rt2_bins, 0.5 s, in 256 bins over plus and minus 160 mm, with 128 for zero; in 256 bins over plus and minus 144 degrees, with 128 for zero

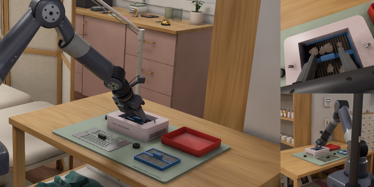R 677 -125 65, 61 7 -79, 12 -99 0, 49. Camera -476 -1352 688, 65 69 -30, 74 -67 6

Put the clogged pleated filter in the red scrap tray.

0 128 127 126 128 128 128 141
